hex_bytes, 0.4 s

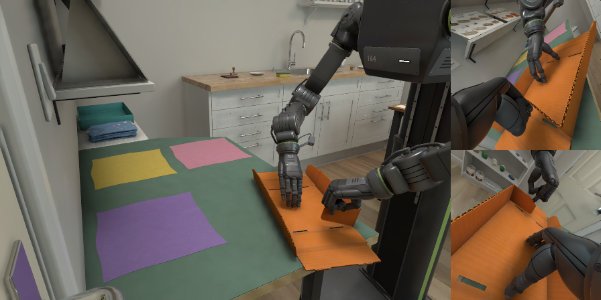R 188 420 710, 0 100 1, -1 1 -100, 81, tips 13 -10 103, 18 89 104, 3 90 105, -10 90 102, -24 88 86. L 248 385 568, -23 97 12, 86 26 -43, 0, tips 18 -37 67, 15 -40 104, 5 -36 62, -8 -33 56, -19 -33 51. Base. Camera 435, 0 37 93, 100 1 0

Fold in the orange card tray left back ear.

8008008008008008000008008008008008008008008008008008008008008008007678867DE800800800FFF8008008008037F9801800800800800800800800800800800800800
